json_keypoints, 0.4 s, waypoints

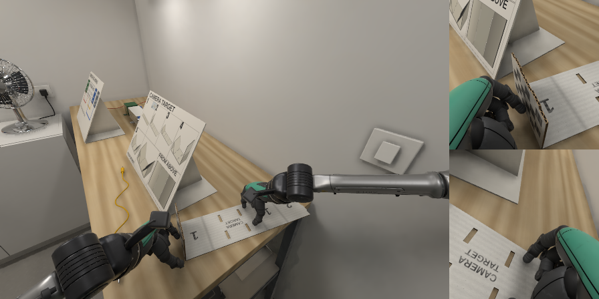R 494 -192 16, -2 10 -100, 99 16 0, 30, tips 15 18 123, 15 83 125, 6 44 73, -10 41 65, -21 39 59. L 422 16 32, 0 -52 -85, -99 -11 6, 37, tips 15 -11 125, 16 -83 125, 6 -44 75, -10 -40 66, -22 -39 59. Base. Camera 152 -20 455, 83 -21 -51, -23 -97 3
{"right": {"points": [495.9, -203.5, 135.9, 469.0, -196.1, 16.5, 518.5, -188.0, 16.4], "thumb": [15.0, 18.1, 123.5], "index": [14.9, 83.0, 124.7], "middle": [6.2, 43.5, 73.1], "ring": [-9.9, 40.6, 64.7], "little": [-21.3, 39.4, 58.8]}, "left": {"points": [421.4, 79.0, 134.0, 393.2, 13.3, 33.4, 450.1, 19.5, 29.8], "thumb": [14.5, -10.8, 124.7], "index": [15.6, -82.7, 125.3], "middle": [6.0, -43.6, 74.6], "ring": [-9.8, -39.9, 65.9], "little": [-21.6, -38.9, 59.5]}, "base": [0.0, 0.0, 0.000]}

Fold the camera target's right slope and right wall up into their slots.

{"right": {"points": [494.9, -205.0, 122.7, 462.9, -198.3, 4.0, 517.6, -189.4, 2.6], "thumb": [15.4, 12.2, 124.0], "index": [15.2, 81.8, 125.0], "middle": [6.2, 43.6, 73.2], "little": [-21.0, 39.4, 59.0]}, "left": {"points": [422.8, 76.8, 122.4, 394.1, 11.3, 21.8, 451.3, 17.3, 18.0], "thumb": [14.6, -11.0, 124.7], "index": [16.5, -82.6, 125.5], "middle": [6.0, -43.6, 74.7], "ring": [-9.8, -40.7, 66.2], "little": [-21.5, -38.9, 59.4]}}
